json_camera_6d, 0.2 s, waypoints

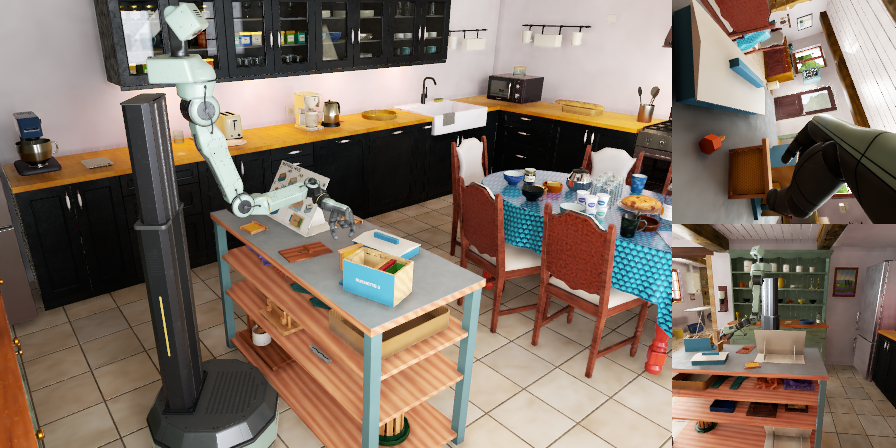R 30 44 2164, 6 94 -34, 96 -15 -23, 28, tips 19 23 149, 20 88 150, 8 53 89, -13 49 79. Base. Camera 1007, -1 -92 -39
{"arm": {"position": [0.030, 0.044, 2.164], "rotation": [0.268, 0.308, 0.913, 0.961, -0.147, -0.232], "gripper": 0.028, "thumb": [0.019, 0.023, 0.149], "index": [0.020, 0.088, 0.150], "middle": [0.008, 0.053, 0.089], "ring": [-0.013, 0.049, 0.079]}, "base": [0.000, 0.000, 0.000]}

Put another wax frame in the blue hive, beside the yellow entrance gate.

{"arm": {"position": [0.039, 0.042, 2.153], "rotation": [0.432, 0.209, 0.877, 0.900, -0.041, -0.434], "gripper": 0.025, "thumb": [0.019, 0.024, 0.149], "index": [0.020, 0.086, 0.150], "middle": [0.008, 0.053, 0.089], "ring": [-0.013, 0.049, 0.079]}, "base": [0.000, 0.000, 0.000]}
